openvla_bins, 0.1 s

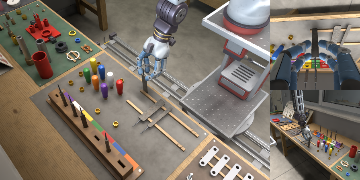R 48 -64 904, -27 75 60, 67 60 -45, 15, tips 18 -16 146, 18 16 146, -18 17 147, -18 -17 147. Camera 786, 0 -63 -78

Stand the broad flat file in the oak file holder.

127 127 123 123 125 131 32 128 128 128 128 128 128 128 128 128 128 128 128
